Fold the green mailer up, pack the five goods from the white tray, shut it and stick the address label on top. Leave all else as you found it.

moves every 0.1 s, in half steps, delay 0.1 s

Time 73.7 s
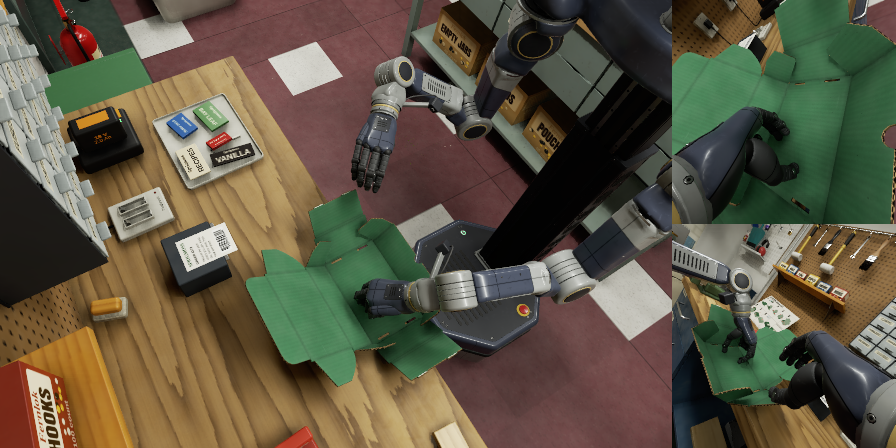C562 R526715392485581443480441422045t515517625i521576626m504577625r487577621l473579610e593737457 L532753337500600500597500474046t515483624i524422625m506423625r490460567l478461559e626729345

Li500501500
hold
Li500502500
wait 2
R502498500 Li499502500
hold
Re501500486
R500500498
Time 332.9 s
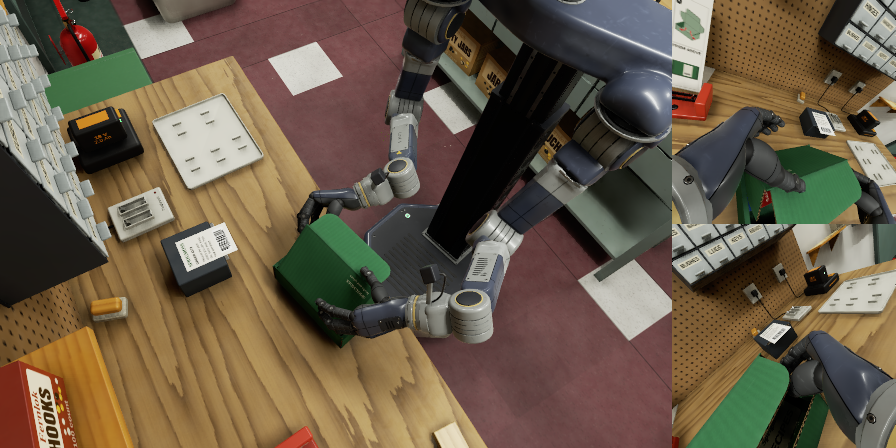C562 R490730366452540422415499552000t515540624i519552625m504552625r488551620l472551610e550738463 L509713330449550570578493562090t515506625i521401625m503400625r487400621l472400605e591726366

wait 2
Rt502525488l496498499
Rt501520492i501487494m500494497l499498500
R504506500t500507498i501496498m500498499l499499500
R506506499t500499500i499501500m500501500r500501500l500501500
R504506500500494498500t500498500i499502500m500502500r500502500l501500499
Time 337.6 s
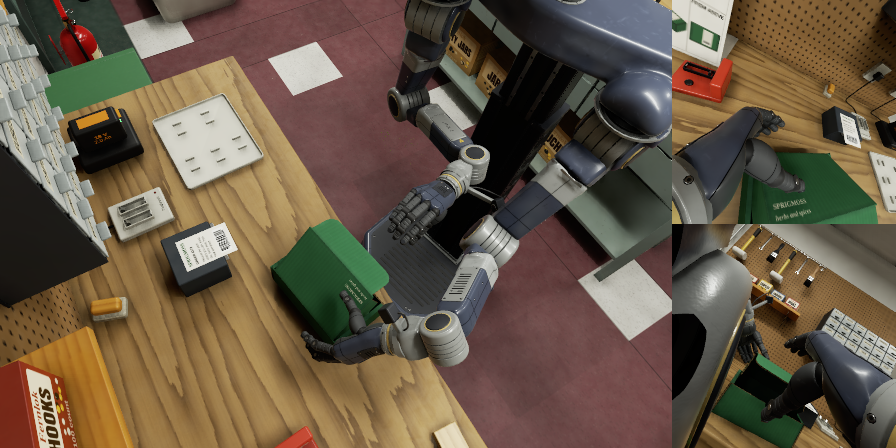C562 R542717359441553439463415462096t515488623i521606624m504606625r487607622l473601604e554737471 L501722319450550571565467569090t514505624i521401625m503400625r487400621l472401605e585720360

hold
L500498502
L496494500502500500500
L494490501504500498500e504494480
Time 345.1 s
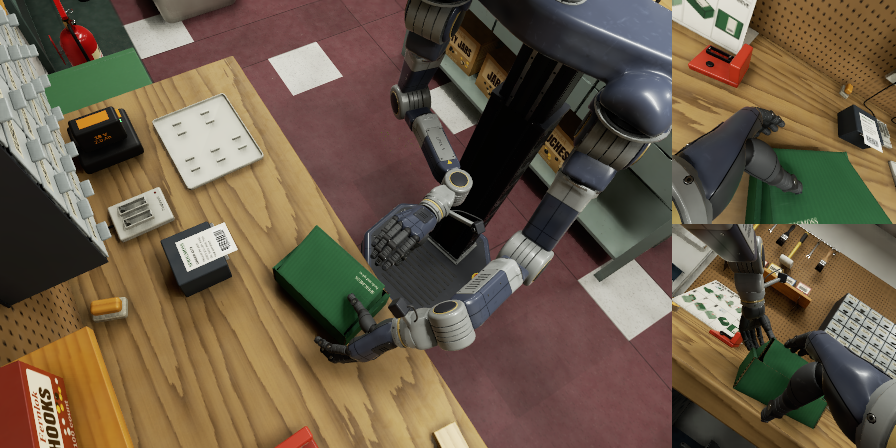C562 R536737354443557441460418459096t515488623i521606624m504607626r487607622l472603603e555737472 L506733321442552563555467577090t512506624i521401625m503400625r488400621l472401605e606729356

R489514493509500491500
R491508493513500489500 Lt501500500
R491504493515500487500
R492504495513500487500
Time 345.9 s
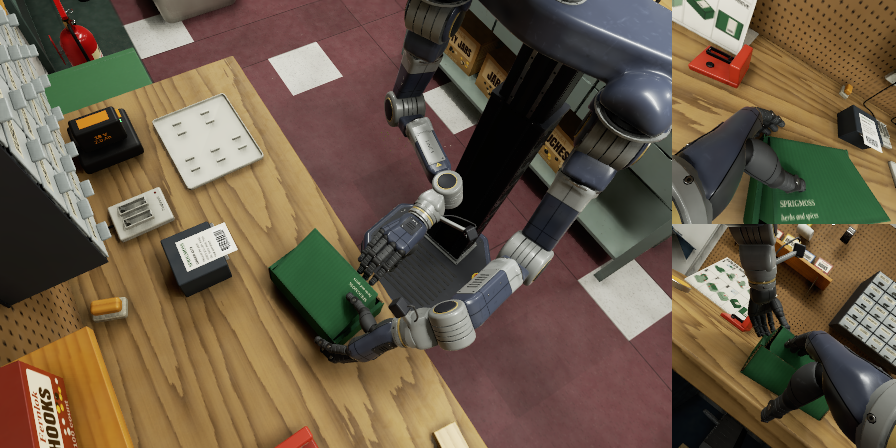C562 R531741350453573451449432447096t515488623i521606624m504606626r487607622l472603603e550738465 L506732321442552563555467577090t516505624i521401625m503400625r488400621l472401605e606729356

hold
Lt498501500
R502500504
R513498513m500500499 L502502504496500504500
R526496524 L505502506495500507500t497501499
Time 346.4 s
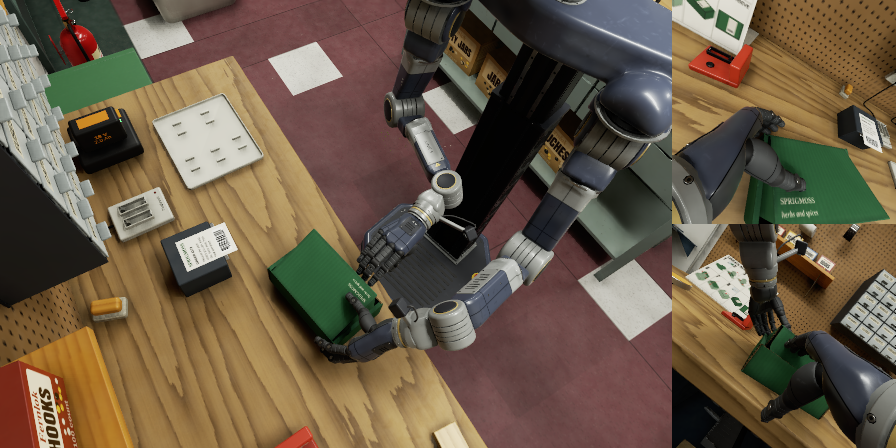C562 R531742350453574452449433447096t515488623i521606624m504606626r487607622l472603603e550738465 L506732320442552563555467577090t516505625i521401625m503400625r488400621l472401605e606729356

R533494529 L505504506493500507500
R525488534502500498500 L505504508493500507500
R508478545504500496500m500500501 L505506506491500509500t494501500
R489468557505502493500e545490550 L505506506489500511500
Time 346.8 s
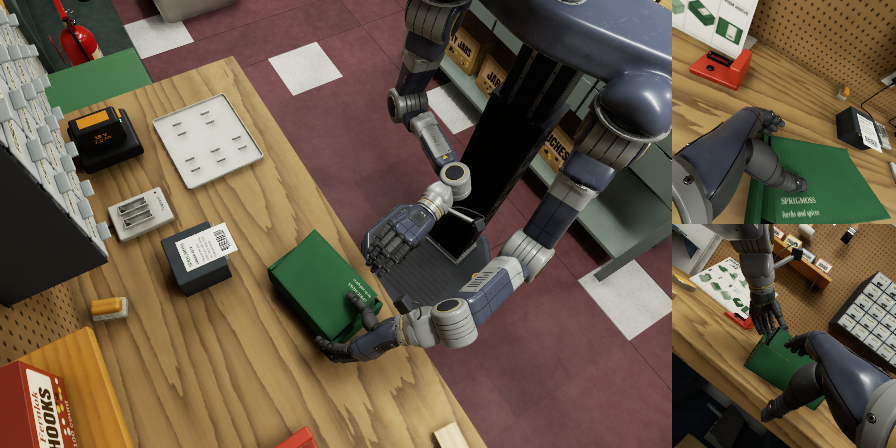C562 R537740356454575452449433446096t515488623i521606624m504606625r487607622l472603603e553737470 L507733321439551561556473578090t518506624i521401625m503400625r488400621l472401605e608730358

R475460560507502493500 L507508505489500513500t494500500
R471458561507502493500 L507508507489500513500t494499500
R471458561507502491500 L507510507487500513500t494499499
R469458561509502491500 L507510505485500515500t494499499
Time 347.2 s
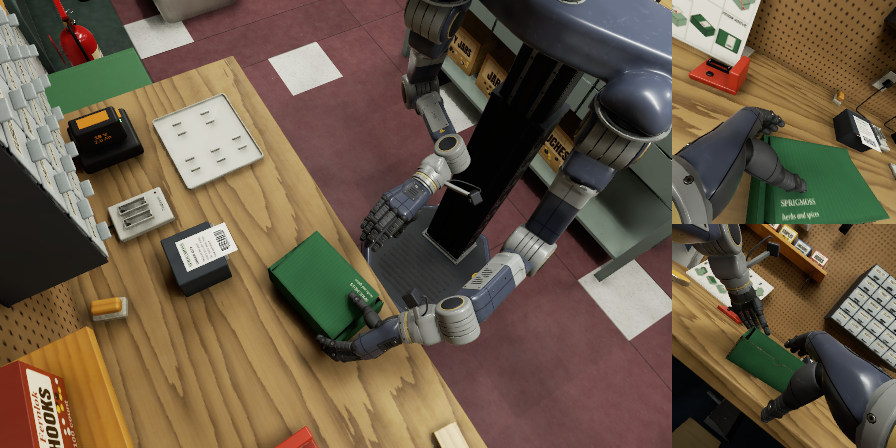C562 R533734367457579456445438444096t515488623i521606624m504606626r487607622l472603603e563735480 L508734322436550558558482580091t517506625i521401625m503400625r488400621l472401605e611732363

R469458561509502493500 L507510505485500515500
R471458561507502493500 L507508505487500515500t494500500
R473462555507502493500 L504508504487500513500t494500500
R478468544507500493500 L504510504487500513500
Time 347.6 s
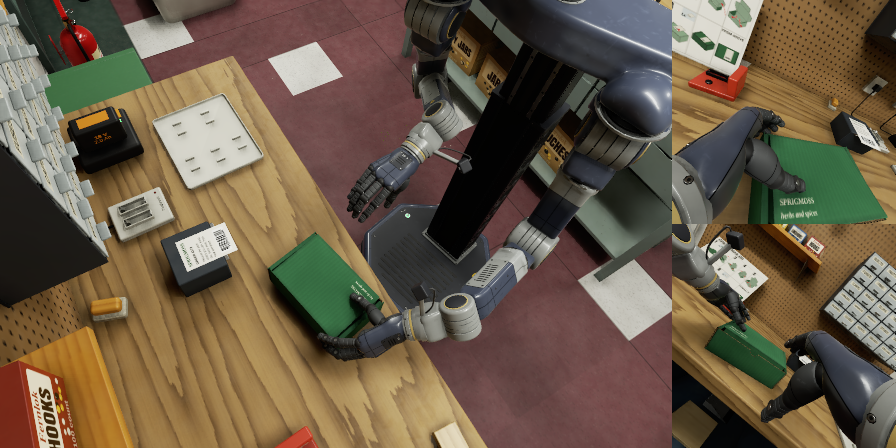C562 R526724382462584462440446440096t515488623i521606624m504606626r487607622l472603603e568732486 L508736323430548552559498581090t515505624i521401625m503400625r488400621l472401605e615735368

R488482525 L504510504489500511500
L504508504491500509500
L504504502495500507500
hold
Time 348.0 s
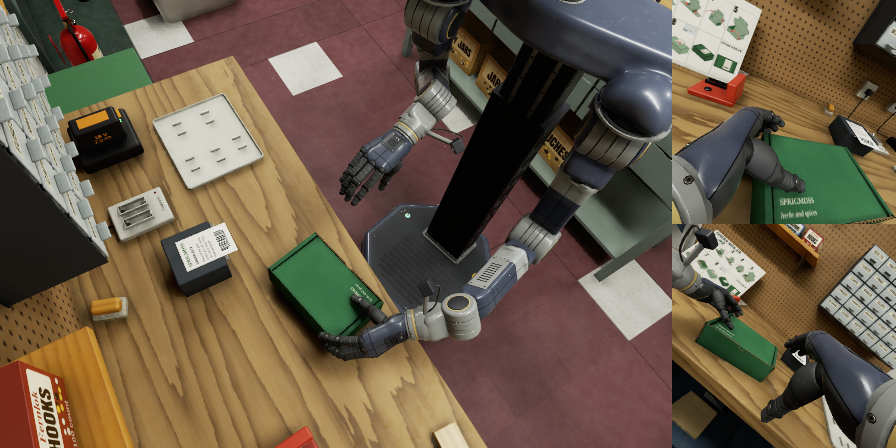C562 R523719388465587465439450439096t515488623i521606624m504606626r487607622l472603603e570732486 L509737323426547549559508581090t515506625i521401625m503400625r488400621l472401605e617736371

hold
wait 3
Rr500497500
Ri501500500m501500500r500475500l500491504
Ri502500500r501445484l503462504 Lt493500499
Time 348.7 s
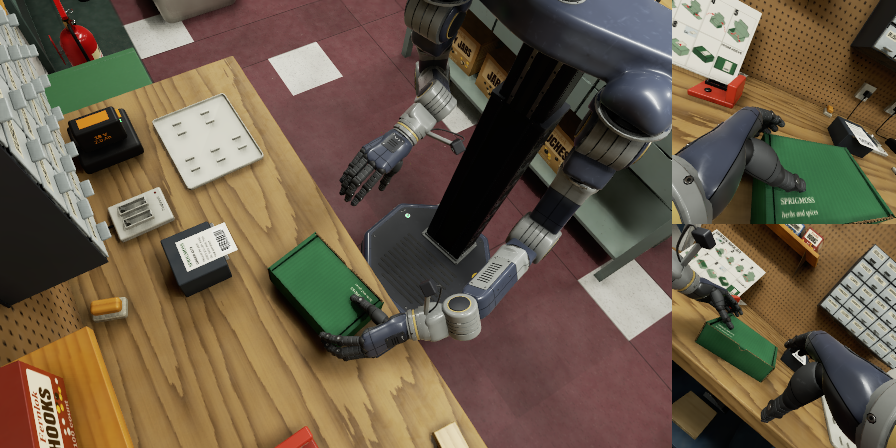C562 R523720388465587465439450439096t515488623i521606624m504606626r487606622l472603603e569732486 L509737323426546549558509581090t516506625i521401625m503400625r488400621l472401605e617736371

Ri502500500m502500500r502441459l507440482
Rr503461446l506449456
Rr502486465l503476453
Rr501498487l500497474
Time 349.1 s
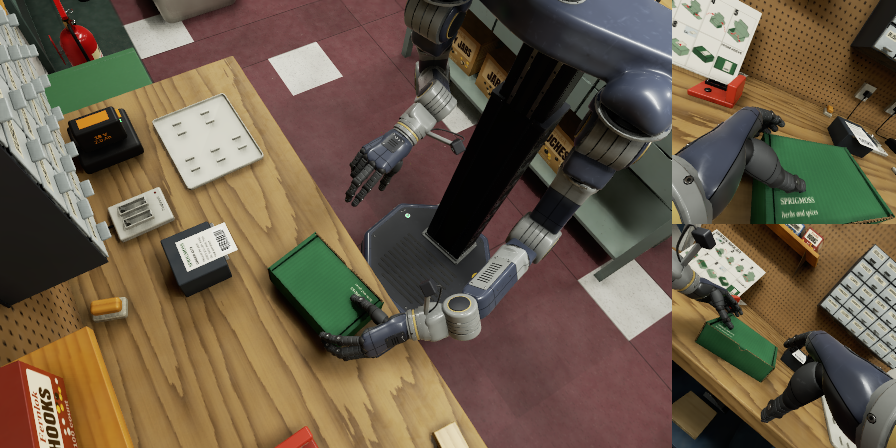C562 R523719388464587465439450439096t515488623i523606624m506606626r489541583l479542587e569732486 L509737323426546549558509581090t516506624i521401625m503400625r488400621l472401605e617736371

Rr500500498l500501492
R496500502498502500500t500504501i500491501m500495499r500501496l501501497 L500502502t496494500i500506500m501505500r500506500l500504502
R478498502498506502500t500511501i500484501m500488499 L500488498t499487500i500513500m501512500r500513500l500510504
R460498502496508504500i500485501m500488500l500500499 L497470494i500513500m500512500r500513500l500510504
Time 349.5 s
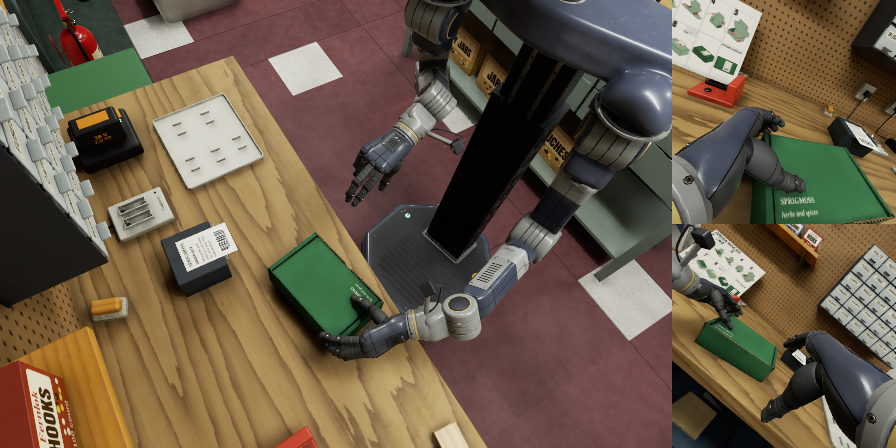C562 R522719388464586464439450439096t515489623i523604625m506605625r490540569l479539561e570732486 L509737323426546549558509581089t516506624i521402625m504401625r488402621l472401605e617736371

R448498501495510507500t500513500i501488500m500487500 L499452488t501488500i500513500m500512500r500500501l500510502
R444498501495512508500t499512500i501488500m500487500 L503442486498500500500t501488500i500513500m500512500r500495500l500513501
R442498501495512508500t499513500i500488500m500488500 L507444483492506499500t500488500i500507500m500512500r500494500l500511500
R442496501495512508500t500513500i500488500m500488500 L507452485484514499500t500491500i500505500m500505500l500504500
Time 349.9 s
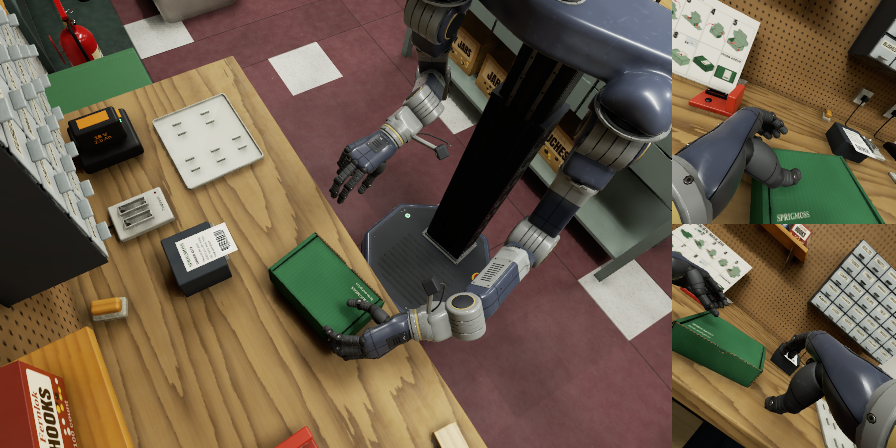C562 R511719387458584465436445445067t515504624i524585625m506588625r490540567l479539560e570733483 L509728320426546548559510580056t515490624i521420625m504417625r487408622l473416609e615735368

R440496501495512508500t500511500i500495500m500488500 L507468487478522500500t500497500i500503500m500504500l500502500
R438498499493512509500t500509500i500495500m500495500 L509480491476524500500t500502500i500501500m500501500
R440500499493512507500t500502500m500495500 L509484493474526500500t501491498i500506499m500504499r500502500
R442500499495512507500t500503500 L508484495474526500500t500498500i500501500m500501500r500504500
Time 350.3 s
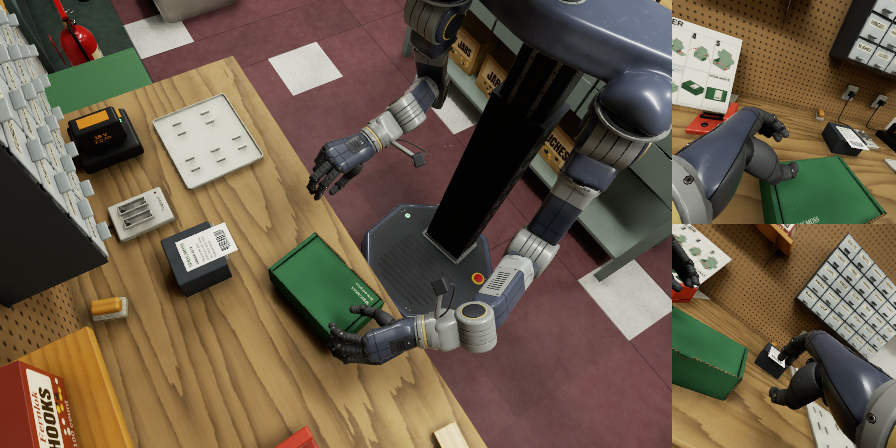C562 R497719387450579465435439454041t515518624i524575625m506574625r490540567l479539560e568734479 L510721317433554551569520569043t515482624i521425625m504424625r488406622l473422609e612732360

R444502497497510506500i500498500r500500499 L508484495474524498500t501493499i500504500m500502500r500513500
R445506495497510506500t501510498i499495499m500495499r500500497l500500498 L510486495474524498500t500503501i500498501m500499501r500514500
R449508490497508506500t500502500i500499500m500499500r500500499l501500500 L510486495474526500500r500513500
R451510488496506504500t500499500i500501500m500501500r500500501l500500501 L508486495474526500500r500508500
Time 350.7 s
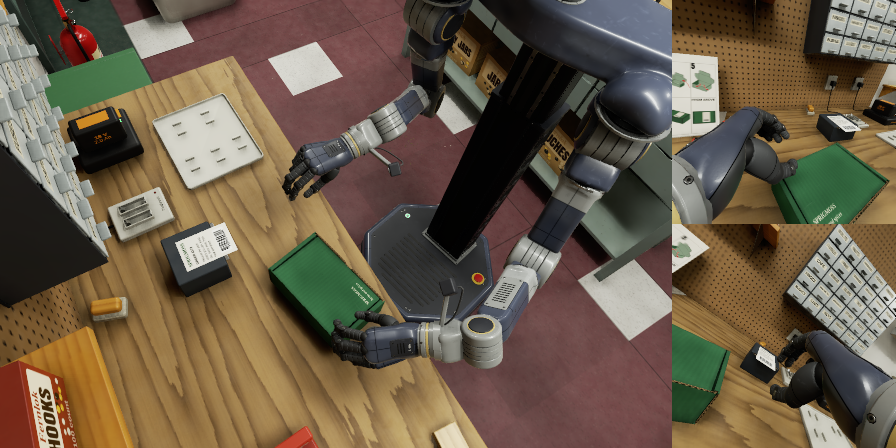C562 R484720386444576467435435461034t515522624i524571625m506571625r490540565l479539559e564736473 L512718316443565551581532550035t515477624i521428625m504426625r488417622l473422609e610728353

R455514486l500500501 L508484495474524498500e495476462
R459518486i500502500 L510484495474524498500
R463518485500502502500 L510486495472526500500
R464518483 L508486497474526500500
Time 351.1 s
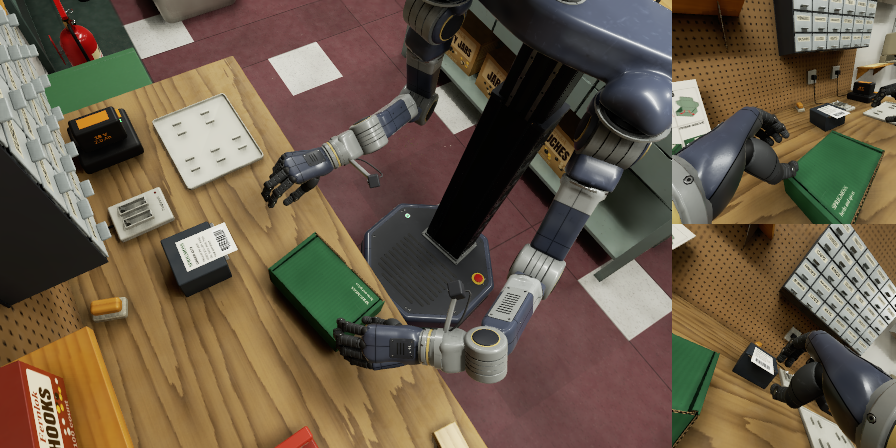C562 R474723382442575468435434464035t515522624i524572625m506572625r490540566l479539560e558737468 L514716314453575546588539526040t515480624i521426626m504425626r488425622l473422609e609723345

R464518483 L508484497474524498500
R466518483 L510484497474524498500
R469518485498500500500 L510486497474524500500
R473514486 L508486497474526500500
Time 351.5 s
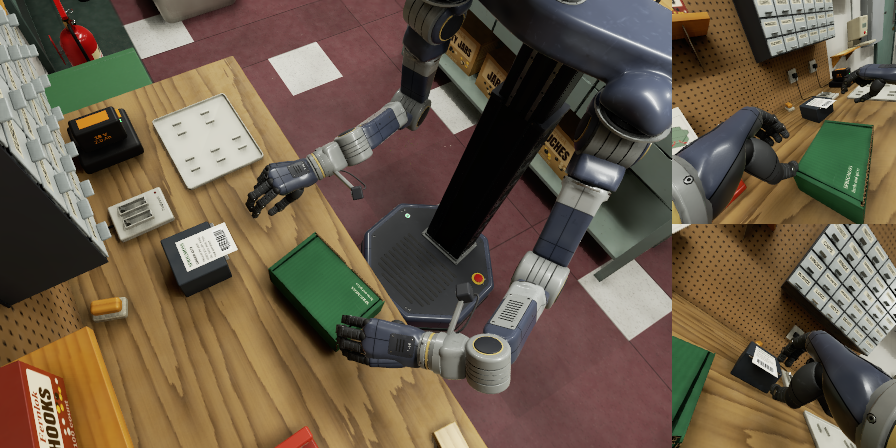C562 R466727378441574468435433464036t515521624i523572625m506572625r490540566l479539560e553738464 L516713313462584538591541501040t515480624i521426626m504425626r488425622l473422609e607718339

R483508493 L508486497474526498500
L510486497474524498500
L510486497474524500500
L510486499474524500500
